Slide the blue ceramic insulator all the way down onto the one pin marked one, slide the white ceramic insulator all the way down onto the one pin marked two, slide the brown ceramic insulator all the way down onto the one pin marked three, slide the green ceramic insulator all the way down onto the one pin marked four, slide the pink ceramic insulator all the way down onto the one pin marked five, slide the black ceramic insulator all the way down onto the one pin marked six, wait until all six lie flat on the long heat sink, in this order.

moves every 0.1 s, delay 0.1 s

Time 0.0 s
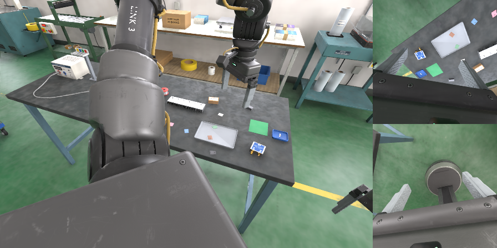C544 R590606273500600500540500408110e601516216 L541586372500600500460500592110e480501364

hold
R500501500 L500501500
R500505500e500506500 L500505500e500506500
R500512500e500512500 L500511500e500512500
R500518499e500518499 L500518499e500518500
R500522500e500521500 L500522500e500521500
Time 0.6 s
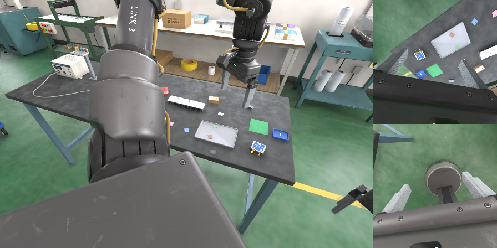C544 R590607274500600500540500408110e601516216 L541587372500600500460500592110e480501364

R500526500e501525501 L500527500e500524501
R500528500e501526501 L500528500e501525502
R500525500e501524500 L500525500e500524501
R500522500e500522500 L500522500e500523500
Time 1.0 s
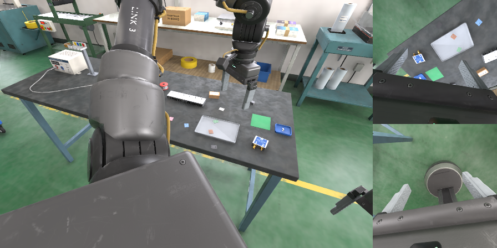C544 R590608273500600500540500408110e602517216 L541588372500600500460500592110e481501365

R500521500e500522500 L500521499e499523500
R500522499e500523500 L500522499e500523500
R500523499e500523500 L500523500e500523500
R500524500e500524500 L500524500e500523500
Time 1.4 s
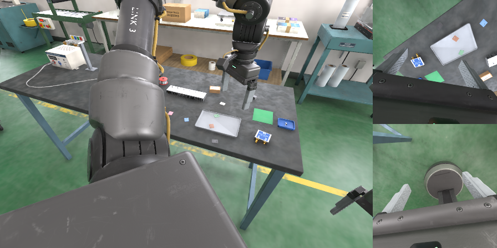C544 R590608273500600500540500408110e602517216 L541588371500600500460500592110e481502365

R500522500e500522500 L500521500e499522500
R500521500e500522500 L500521500e500522500
R500521499e500522500 L500522500e500522500
R500522500e500522500 L500522499e500522500
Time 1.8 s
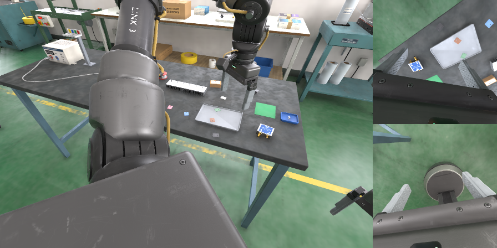C544 R590608273500600500540500408110e602517216 L541588372500600500460500592110e480502365

R500521500e500521500 L500521499e499521500
R500522500e500522500 L500521500e500522500
R500521500e500521500 L499521500e500522499
R500522500e500522500 L500522500e500522500
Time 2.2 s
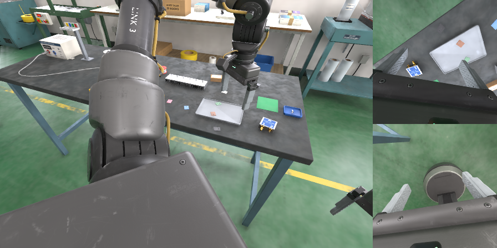C544 R590608273500600500540500408110e602517216 L541588372500600500460500592110e480502365

R500521500e500521500 L500521500e500521500
R500519499e500520499 L500518500e500520499
R500514499e498516498 L500514500e499518497
R500507500e498509498 L500507499
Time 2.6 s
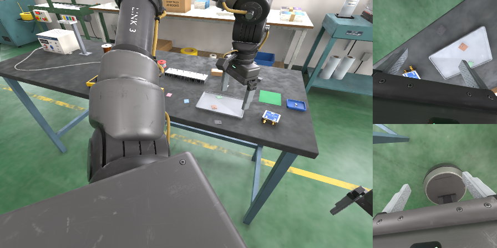C544 R590608273500600500540500408110e602517216 L541588372500600500460500592110e480502365

hold
hold
hold
hold
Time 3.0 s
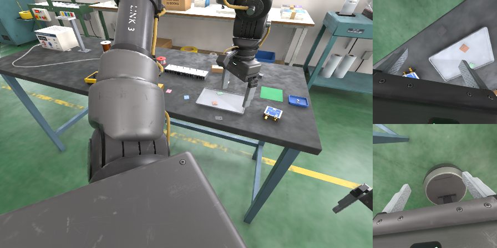C544 R590606273500600500540500408110e601515216 L541586371500600500460500592110e480500364

hold
L492501506501508500460
L483501513503517500460
L473502521504526501460
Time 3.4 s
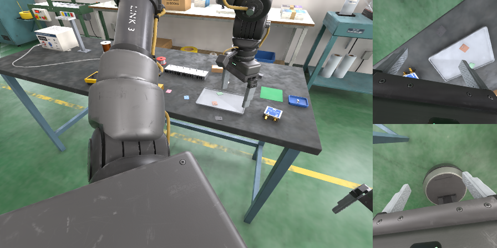C544 R590606273500600500540500408110e601515216 L540586372500600501463500593106e479501364

L468503526505532502460
L465503529505535503460e474500498
L464503530505535503469e475496494
L464504529505535504500
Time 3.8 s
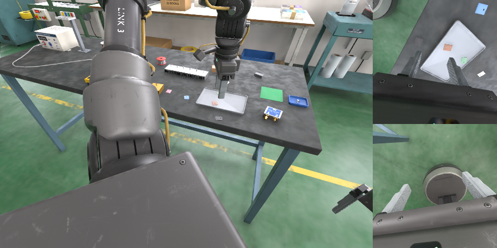C544 R590606273500600500540500408110e601515215 L528587382500600506504494600049e470502364

L465504528505534504500
L466505528505535505500
L467506527506535506500
L470507524506535507500
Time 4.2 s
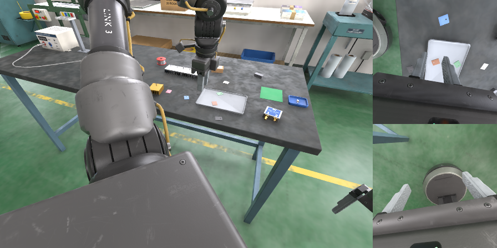C544 R590606273500600500540500408110e601515216 L514589394500599513550489586032e459503363

L473508521505535507500
L478509518505535508500
L481510516505535508500
L487510511505533508500
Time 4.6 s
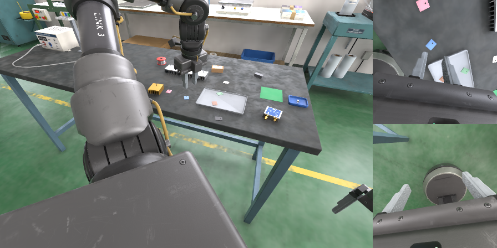C544 R590606273500600500540500408110e601515216 L503593403498598520585491551032e452505363

L491511507504530508500
L495510503503521506500
L499508501502512504500
L500505500501505502500
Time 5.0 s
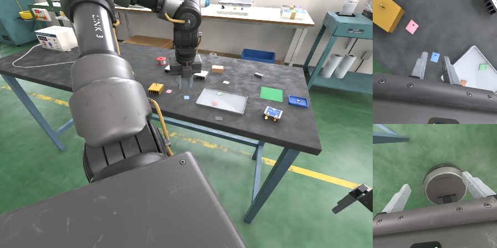C544 R590606273500600500540500408110e601515216 L499597406498596526599499513032e450506363

hold
hold
hold
L503504500
L506510500
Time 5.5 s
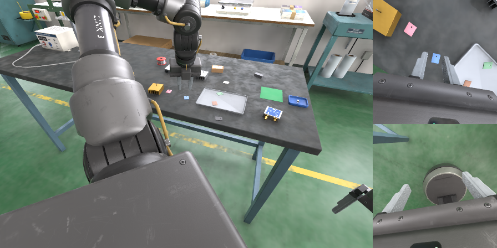C544 R590606273500600500540500408110e601515216 L499598406497596527600500509032e450507363

L506515500
L503516500
L500516500
L500515500
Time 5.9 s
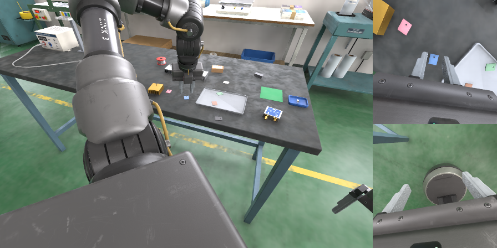C544 R590606273500600500540500408110e601515216 L501603406497596527600500509032e452509366

L500511500
L500506500
L500502499500501500500
hold
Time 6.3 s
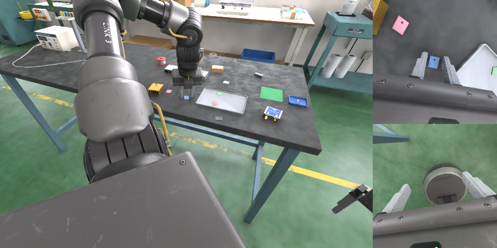C544 R590606273500600500540500408110e601515216 L501608406497596527600500509032e452512368

hold
L500501499500500500485
hold
hold
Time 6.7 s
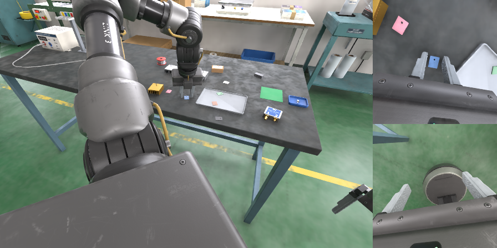C544 R590606273500600500540500408110e601515216 L501608406498596528600500508032e452512368

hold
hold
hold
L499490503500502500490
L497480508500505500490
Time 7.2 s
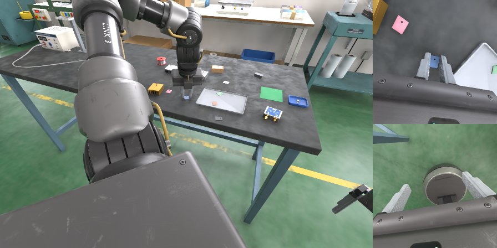C544 R590606273500600500540500408110e601515216 L501608406498596527600500508020e452512368

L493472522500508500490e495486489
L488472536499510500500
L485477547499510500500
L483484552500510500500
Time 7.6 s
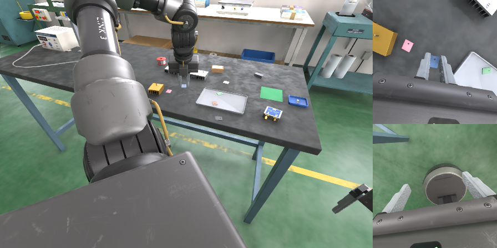C544 R590606274500600500540500408110e601515216 L498597417501596526600500496020e450508365

R500500500 L482490554501509500500
L483493554501508500500
L483495554501508500500
L483497555501508500500
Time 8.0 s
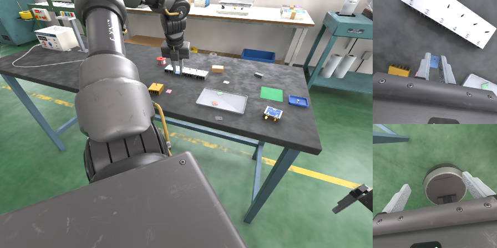C544 R590606273500600500540500408110e601515216 L491593438505597526599500484019e455510367

L483501554501508500500
L483503553501509500500
L485506548501509500500
L488508540502509500500
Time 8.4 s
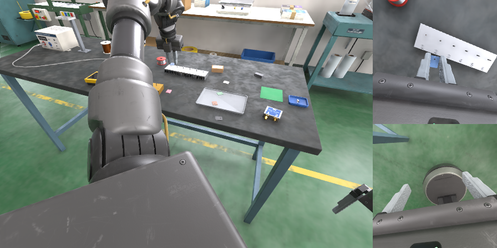C544 R590606273500600500540500408110e601515215 L484593459508597525596499472019e468518374

L491511526502508500500
L494510515501507500500
L498508506
L500505501500502500500
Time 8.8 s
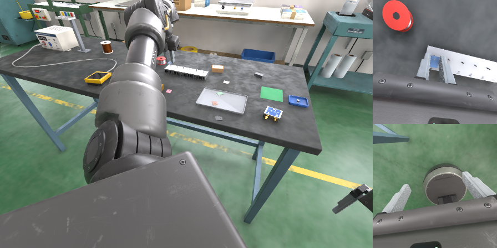C544 R590606273500600500540500408110e601515215 L481597469510596525592500462019e476532380

hold
hold
hold
L500502500
L500504501
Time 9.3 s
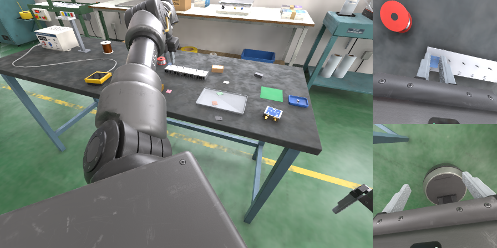C544 R590606273500600500540500408110e601515215 L481598469511596525592500461019e476533380

L500504500
L500503500
L500502500
L500502500
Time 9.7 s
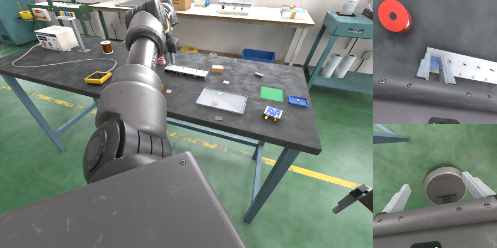C544 R590606273500600500540500408110e601515215 L481599469510596525592500461019e476534380

hold
hold
hold
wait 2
L500502499
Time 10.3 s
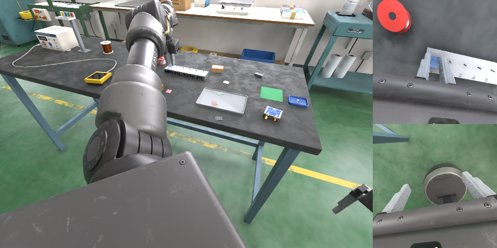C544 R590606273500600500540500408110e601515215 L481600469510596525592500461019e476535381

L500504499
L500505500
L500504500
hold
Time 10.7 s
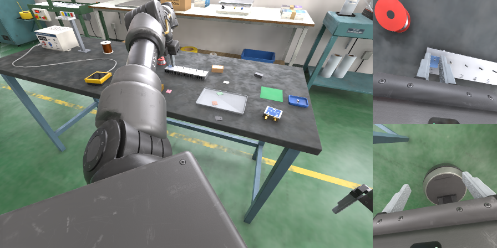C544 R590606273500600500540500408110e601515215 L481602469510596525592500461019e476535381

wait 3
L500500500500500500515
L500500500500500500510
hold
hold
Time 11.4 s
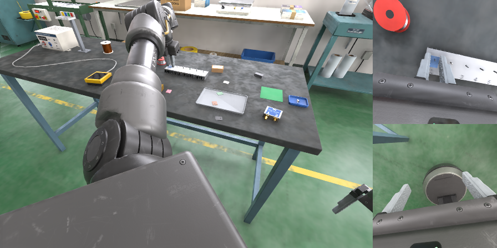C544 R590606273500600500540500408110e601515215 L481602469510596525592500461021e475535381

hold
hold
L500493499500503500500
L502487499500507501500
L509483496499516502500
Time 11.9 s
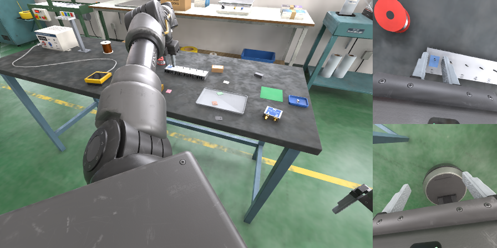C544 R590606273500600500540500408110e601515215 L481601469511596525591500458029e475535381

L518484491497524504500
L532485484496530504500
L543487479496532503500
L549489475497531502500
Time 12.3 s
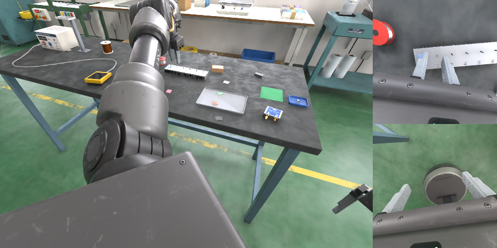C544 R590606273500600500540500408110e601515215 L490595465514598517572502431029e479532380

L551492474498529501500
L551495474498526500500
L552498475498526500500
L551500475498525500500
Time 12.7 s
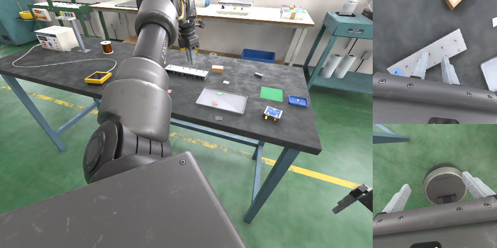C544 R590606273500600500540500408110e601515216 L511592455517598508539501408029e486523377

L551501475498525499500
L551503475498525498500
L551505475499527497500
L549509476499528496500
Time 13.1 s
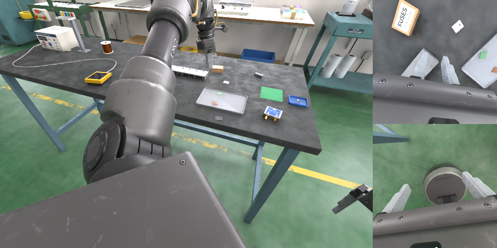C544 R590606273500600500540500408110e601515216 L531593445519598499505498400029e495520374

L546512477499530496500
L537515482499531495500
L526517487500529495500
L513515494500521495500
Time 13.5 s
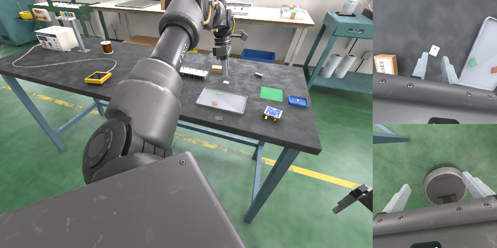C544 R590606273500600500540500408110e601515216 L548598436522597490463498407029e503524374

L505511497500513496500
L501506499
L500502500500502499500
hold
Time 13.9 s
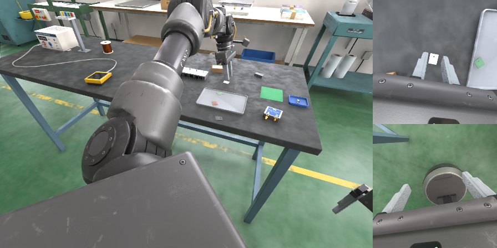C544 R590606273500600500540500408110e601515215 L551602435524596486448500414029e504529375

hold
L500500500
L500502500
L501507500
L501510500
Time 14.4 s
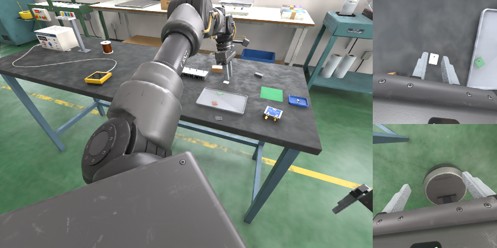C544 R590606273500600500540500408110e601515215 L551602435524596486448500414029e504530376

L500511500
L500509499
L500507499
L500504499
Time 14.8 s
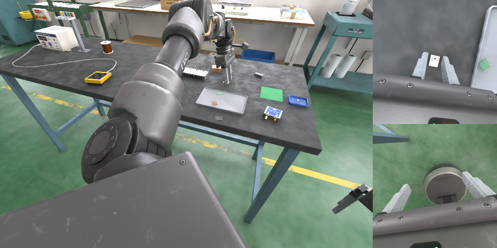C544 R590606273500600500540500408110e601515215 L551607435524596486448500414029e504532376

hold
L500500500
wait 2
L500500500500499500487
hold
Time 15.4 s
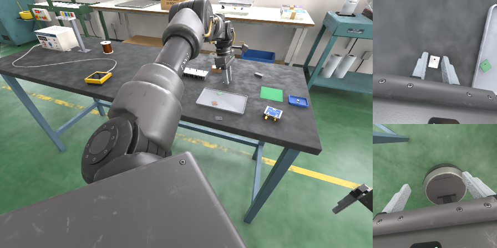C544 R590606273500600500540500408110e601515216 L551608435524596486448500414029e505532376

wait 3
L500500500500500500496
hold
hold
L500493500500497501490
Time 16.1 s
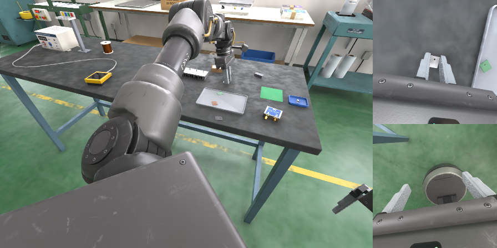C544 R590606273500600500540500408110e601515215 L551608435524596486449500414020e504532376

L498486501500493502500
L492479504500483503500
L482477508500474505500
L469477514501468505500
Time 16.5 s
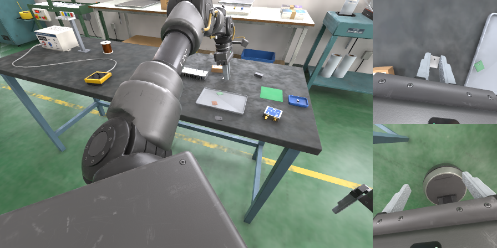C544 R590606273500600500540500408110e601515215 L548602436523597490464499407019e504528375

L458480520501466505500
L451485524501467504500
L448489526501469503500
L447493526501470502500
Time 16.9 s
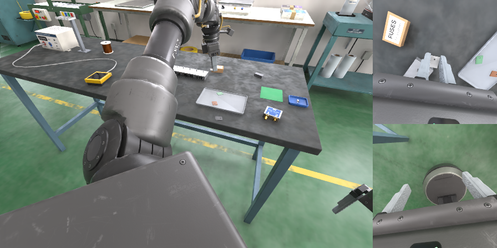C544 R590606273500600500540500408110e601515216 L532595445520598500509499400019e497520374

L447495526502471502500
L447497526502471501500
L447499526502470500500
L449502525503469499500
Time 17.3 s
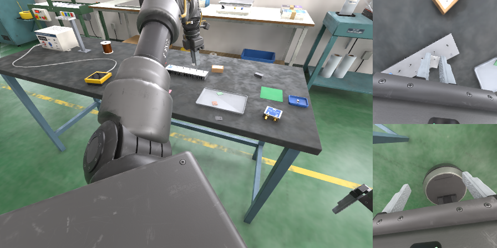C544 R590606273500600500540500408110e601515216 L510593455516598510548501412019e488521376

L452505524503467498500
L460507520504467497500e484514506
L470509515504468497500
L482509508503475498500
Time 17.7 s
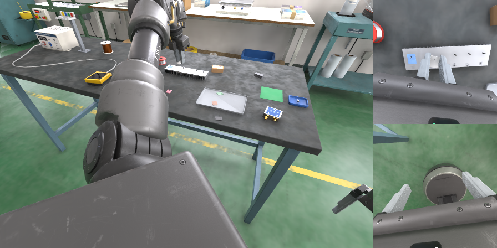C544 R590606273500600500540500408110e601515215 L493595464514597521582501442019e480527378

L493508503502483498500
L499506500501492499500
L500503500
L500502500500500500500
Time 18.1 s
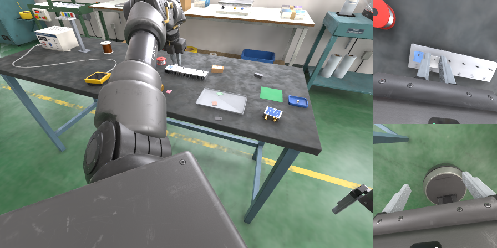C544 R590607273500600500540500408110e601515216 L489599466511596525592500461019e477528379

hold
hold
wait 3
L501501499
hold
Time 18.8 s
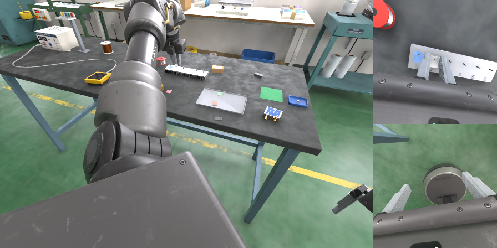C544 R590607273500600500540500408110e601515216 L489599466511596525592500461019e477529379

L501502499
L500502500
L500503500
hold
